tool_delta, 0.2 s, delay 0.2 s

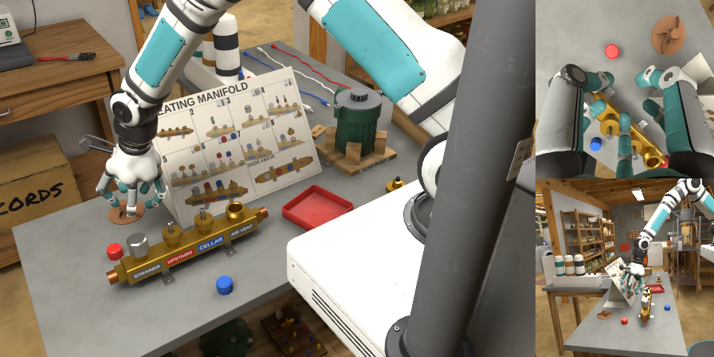R -307 619 794, -25 96 15, 87 16 46, 53, tips 0 -35 146, 33 -10 146, 20 28 146, -20 28 146, -33 -11 146. Base. Camera 783, -2 59 81, 100 4 0

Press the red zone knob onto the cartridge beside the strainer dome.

R521446540489480484501t500500500i500500500m500500500r500500500l500500500 B500500500
